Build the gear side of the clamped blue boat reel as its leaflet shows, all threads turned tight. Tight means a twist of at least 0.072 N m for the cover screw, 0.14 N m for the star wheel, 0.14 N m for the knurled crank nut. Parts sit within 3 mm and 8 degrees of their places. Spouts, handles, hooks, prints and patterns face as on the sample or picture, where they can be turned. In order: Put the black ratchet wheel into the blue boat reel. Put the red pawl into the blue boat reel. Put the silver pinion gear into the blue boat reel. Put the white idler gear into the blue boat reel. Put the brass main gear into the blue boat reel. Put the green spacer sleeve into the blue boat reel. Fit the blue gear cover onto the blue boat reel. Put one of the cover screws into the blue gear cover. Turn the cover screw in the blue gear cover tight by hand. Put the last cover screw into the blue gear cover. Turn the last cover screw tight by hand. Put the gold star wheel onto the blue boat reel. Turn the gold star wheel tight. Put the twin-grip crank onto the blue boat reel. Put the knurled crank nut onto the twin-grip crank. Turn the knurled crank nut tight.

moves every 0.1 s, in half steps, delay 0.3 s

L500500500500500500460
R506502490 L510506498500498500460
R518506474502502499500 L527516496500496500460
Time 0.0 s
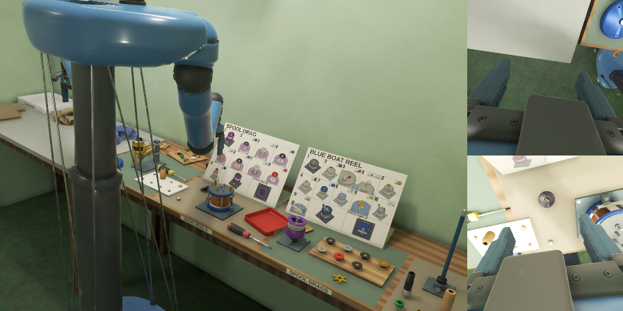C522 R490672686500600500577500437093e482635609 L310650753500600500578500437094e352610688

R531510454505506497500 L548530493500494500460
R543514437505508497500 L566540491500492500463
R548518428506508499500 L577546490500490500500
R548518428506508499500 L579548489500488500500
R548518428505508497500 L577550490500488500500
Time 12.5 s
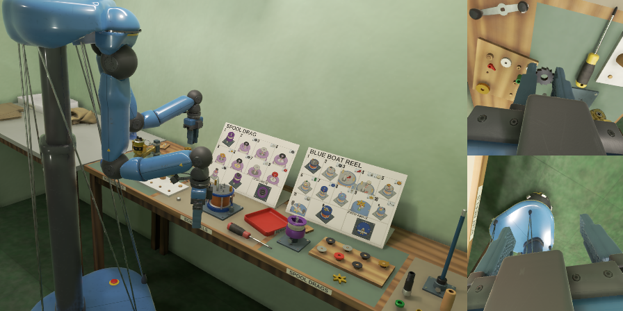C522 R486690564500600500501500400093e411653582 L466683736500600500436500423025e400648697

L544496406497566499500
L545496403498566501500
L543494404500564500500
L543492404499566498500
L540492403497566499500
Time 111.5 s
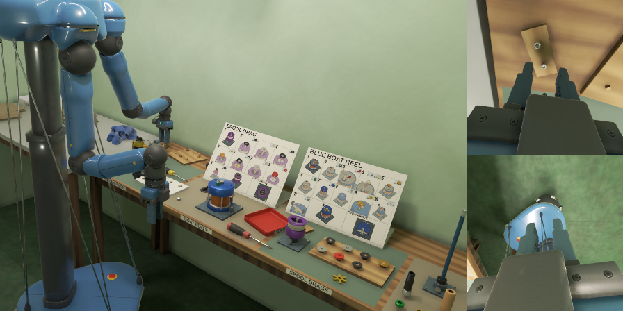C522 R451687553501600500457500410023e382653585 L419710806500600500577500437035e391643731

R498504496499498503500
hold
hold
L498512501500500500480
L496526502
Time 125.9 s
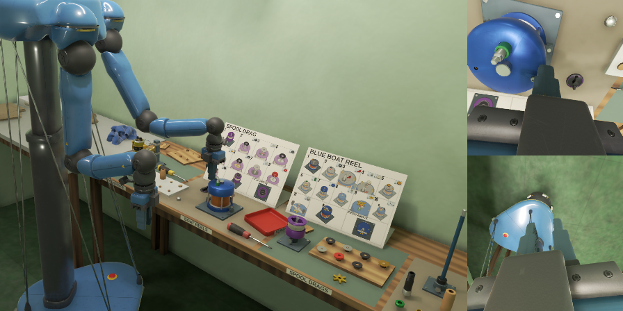C522 R443690547500600500470500405023e377653588 L494689649500600500420500560000e420640676

L510500517
L497500508
L481500487
L472500469
L484498472
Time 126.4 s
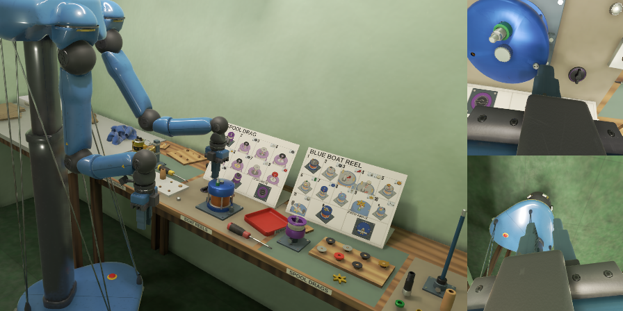C522 R443690547500600500470500405023e377653588 L498689653500600500420500561000e422639678

L505498487
L515500504
L519500517
L525500524
L523500525
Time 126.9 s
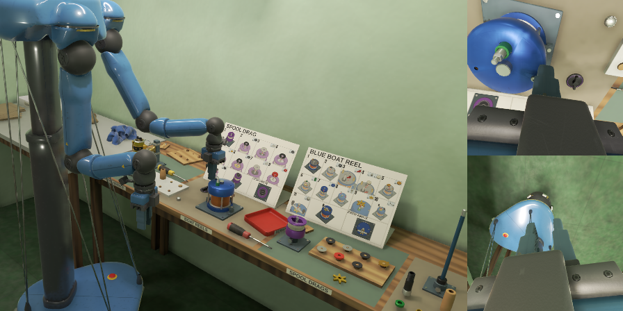C522 R443690547500600500470500405023e377653588 L494689649500600500420500561000e420640676

L510500517
L498500510
hold
L496500502
hold
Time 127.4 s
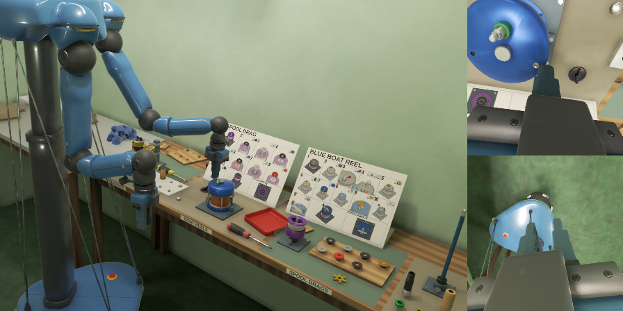C522 R443690547500600500470500405023e377653588 L498689653500600500420500561000e422639678

hold
L487500482
L475500466
L486500471
L505498487
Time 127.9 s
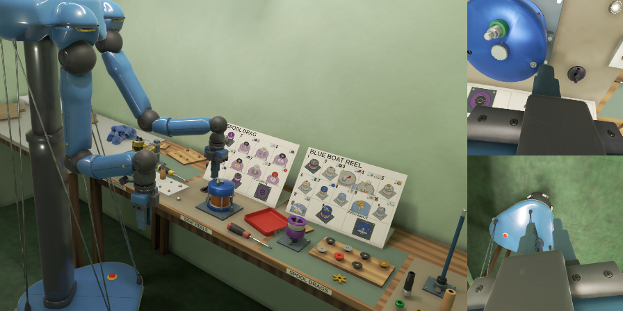C522 R443690547500600500470500405023e377653588 L497689654500600500420500560000e421640678

L515498504
L519498517
L525498524
L522498523
L510500517
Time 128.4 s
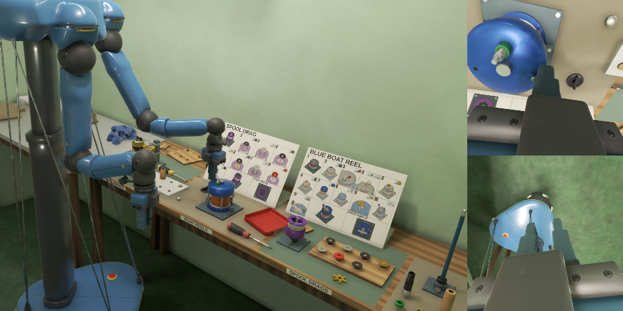C522 R443690547500600500470500405023e377653588 L495690649499600500420499560000e421640676

L497500508501500497500
L486500493505500496500
L481500483508500494500
L486502485506500495500
L498502490
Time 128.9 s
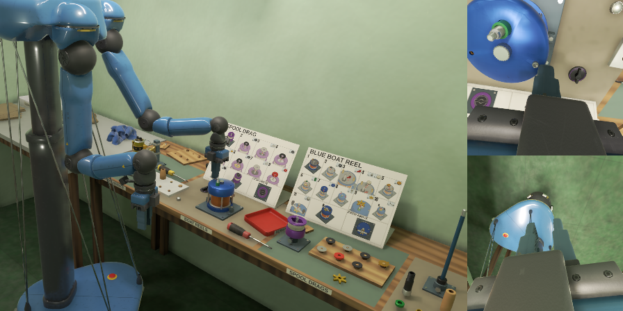C522 R443691547500600500470500405023e377653588 L497690654500600500420500561000e421639678

L509500491
L516498488
L524496484498500496500
L533494482497500493500
L539494488
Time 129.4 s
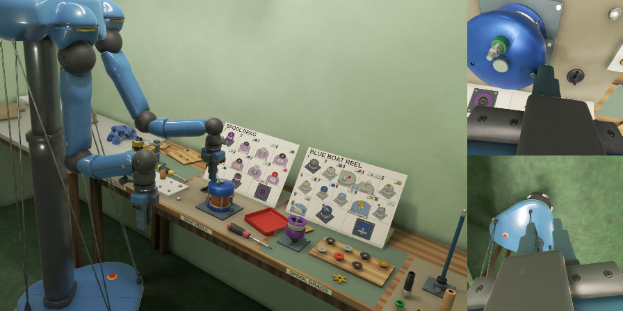C522 R443690547500600500470500405023e377653588 L495690651503600504420500561000e419640676

L542494495
L547494502
L550492507
L553492510
L556492511
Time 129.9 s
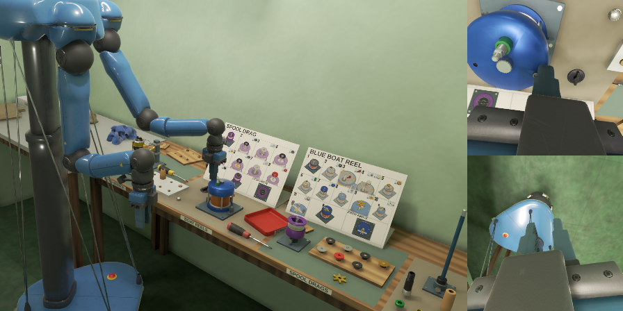C522 R442690548500600500470500405023e377653588 L496690650501600505420498560000e422638675

L556492511
hold
hold
L557494508
L553494508
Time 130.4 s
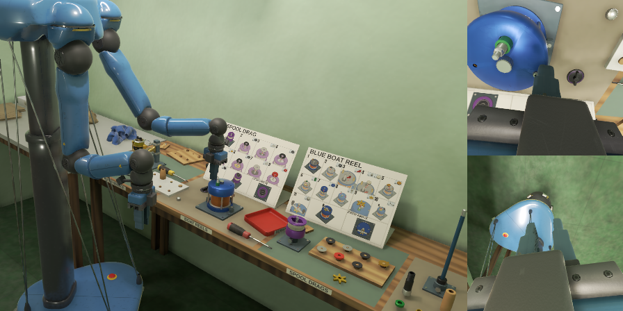C522 R441690547501600500469500405023e377653587 L496690650498600503421497561000e424637675

L536496505501496484500
L517498503501496488500
L502498504497498495500
L492498506495498498500
L491496504495498498500
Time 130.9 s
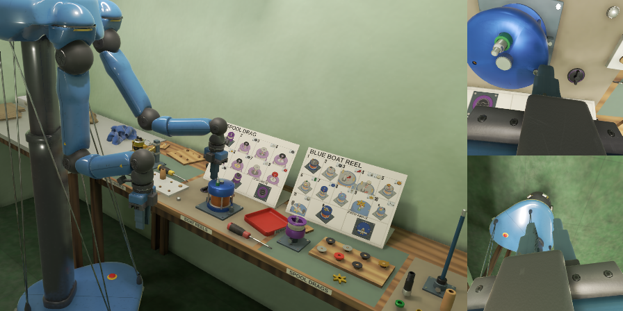C522 R442690547500600500470500405023e377653588 L496689651499600503421497561000e423638676

L492498502
hold
hold
hold
hold
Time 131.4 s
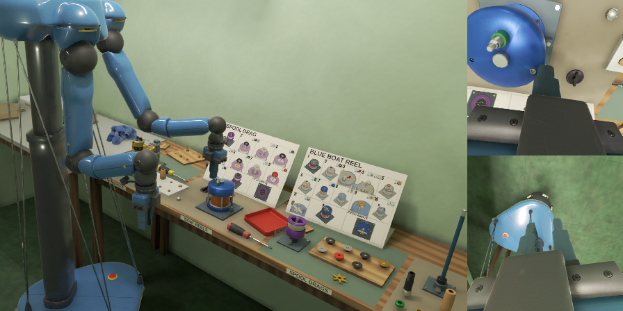C522 R444691548500600500470500405023e378653588 L495689652499600500420500560000e420640678

hold
hold
hold
L500478500
L501458502
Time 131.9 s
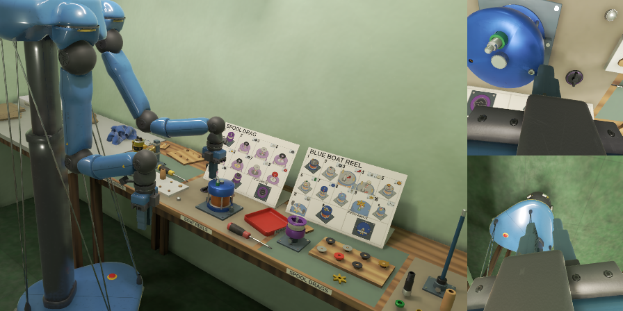C522 R443691547500600500470500405023e377653588 L495689652500600500420500560000e420640677

L502446504
L499444507500496500515
L494460529500486500500
L491484555501476502500
L487500579501466502500
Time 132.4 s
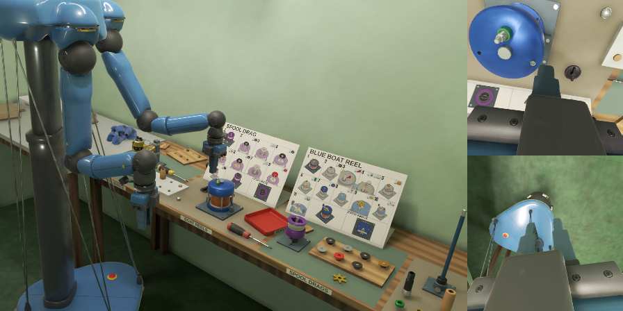C522 R443691547500600500470500405023e377653588 L495682652500600500420500560000e421640677

L485506594500460500500
L484512592500460500500
L487514579500466500500
L491510555502476499500
L492508539503482501500
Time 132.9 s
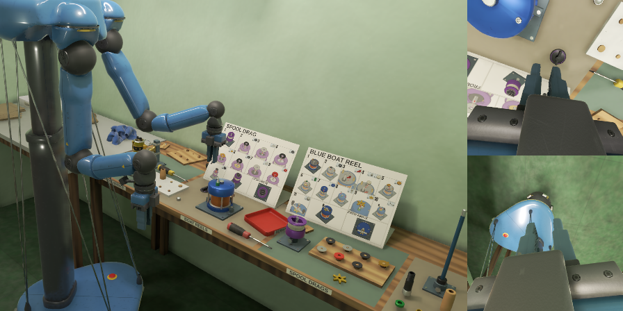C522 R443691547500600500470500405023e377653588 L492677669500600500408500538015e418642684

L489510547501478502500
L484512565500470500500
L475512583500462500500
L467512593500456500500
L461510596502454499500
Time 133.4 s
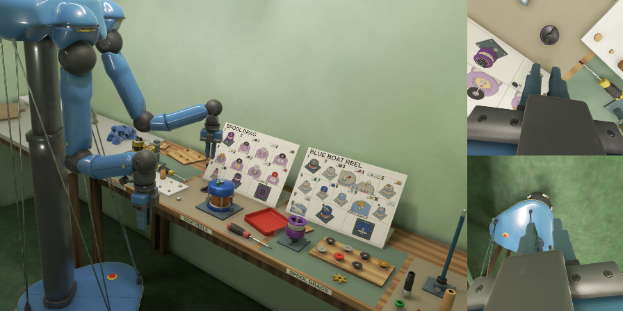C522 R443691547500600500470500405023e377653588 L490680685500600500401500513015e413645690

L459508595502456499500
L455506592500456500500
L450504590501454502500
L447502589501456502500
L447502589502456499500
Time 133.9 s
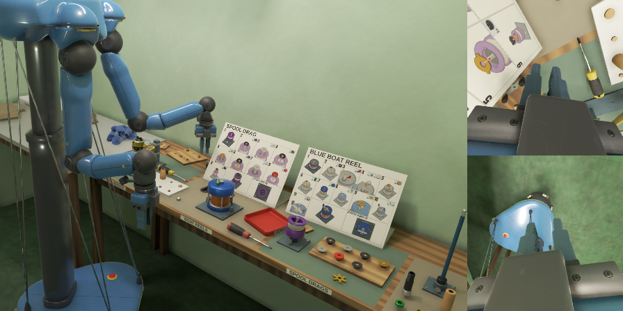C522 R443690548500600500470500405023e377653588 L481683711500600500404500473015e405648698

L447502589502456499500
L446502588501456502500
L446500588501456502500
L447500589501456502500
L447502589500456500500
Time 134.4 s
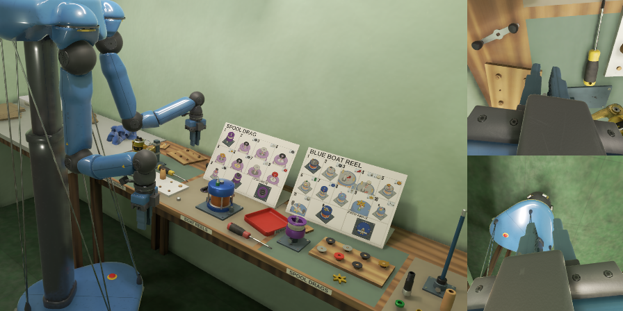C522 R443690547500600500470500405023e377653588 L467684736501600500424500435015e398650703

L447502589502456499500
L447500589503456501500
L449500588501456502500
L448502587501454502500
L446500588503454501500
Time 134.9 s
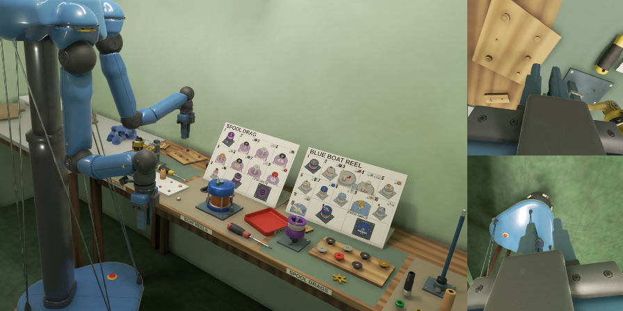C522 R443691547500600500470500405023e377653587 L452685761500600499459500409015e395649710

L447500589502456499500
L447500589500456500500
L446500588501456502500
L446504588501456502500
L449514584502454499500
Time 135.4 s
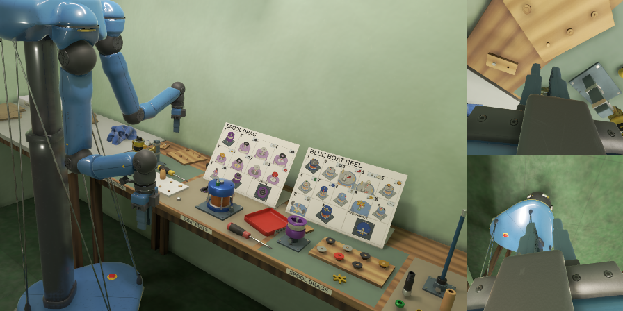C522 R443691547500600500470500405023e377653588 L438685786500600500501500400015e395646721

L456528574502450499500
L469552555501450502500
L481570534503452501500
L492580515502458499500
L499578503502464499500
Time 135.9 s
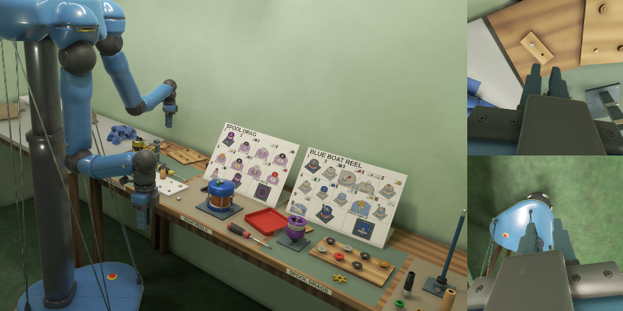C522 R443690547500600500470500405023e377653588 L424689810500600499545499411015e394640736

L501562497503474501500
L501544497500482500500
L502522499500490500500
L500506500
hold
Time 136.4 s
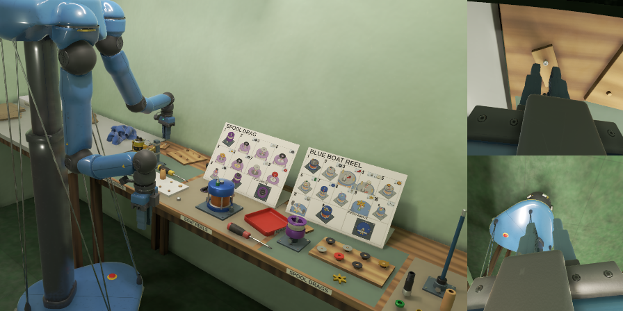C522 R443690547500600500470500405023e377653588 L421708814500600500575500433015e394637740

hold
hold
hold
hold
hold
hold
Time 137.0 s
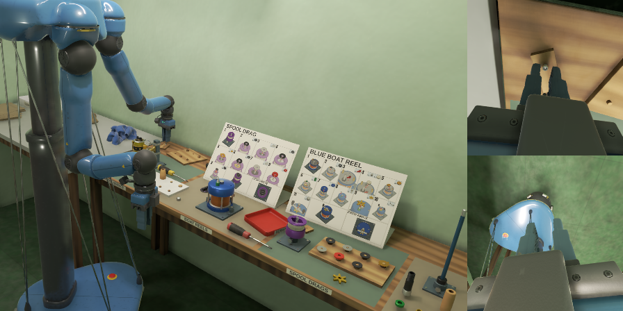C522 R443690547500600500470500405023e377653588 L421711814500600500578500437015e394637741

L499508498
L499518498
L500520500
L500518500
L500512500
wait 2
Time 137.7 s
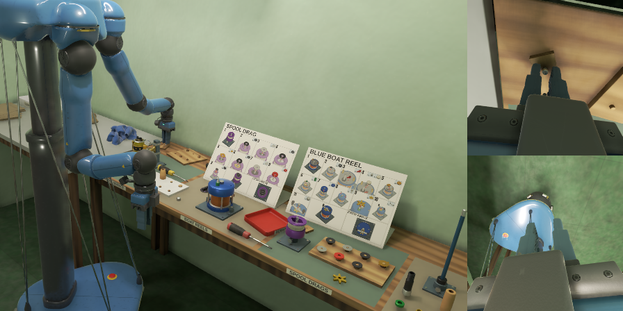C522 R443690547500600500470500405023e377653588 L421715814500600500577500437015e394637741

L499498498500500500485
hold
hold
hold
hold
hold
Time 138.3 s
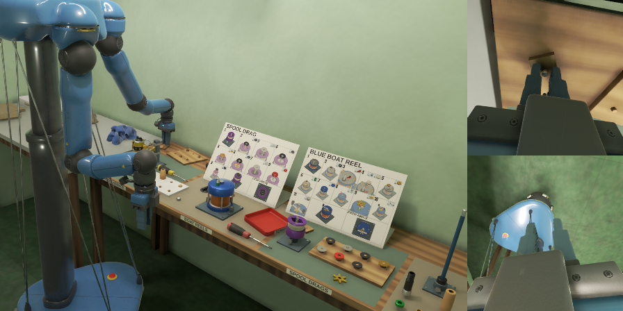C522 R443690547500600500470500405023e377653588 L421716814500600500577500437015e394636741

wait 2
L500486500
L500470500
L500448500
L502428499
L505416496
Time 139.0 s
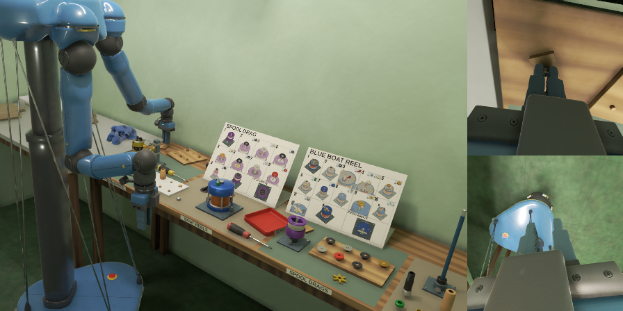C522 R443690547500600500470500405023e377653588 L421714814500600500577500437008e394637741

L506416490
L512430483
L518448478
L521468474500498500500
L523482469
